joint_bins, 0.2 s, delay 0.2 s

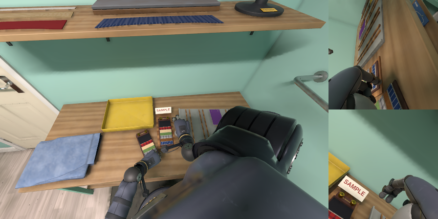R joints -25 54 -40 128 -49 -85 106, 329 -343 175, 41 -29 -87, 71 -49 50, 60, tips 15 9 124, 24 84 125, 6 84 125, -10 40 66, -21 39 59. L joints 4 4 -57 85 27 -38 -70, 322 -154 37, 47 -18 -87, 27 96 -6, 70, tips 15 12 123, 15 -101 125, 6 -44 74, -10 -40 66, -21 -39 60. Torso joints 871. Base. Head -42 52. Camera 106 -51 796, 46 -41 -79, -67 -74 0

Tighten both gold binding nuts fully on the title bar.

128 128 128 128 128 128 128 158 128 128 128 128 128 128 128 128 128 128 128 128 128 128 128 129 127 128 126 129 129 127 185 128 128 128 128 128 128 128 128 128 128 128 128 128 128 128 128 128 128 128 128 128
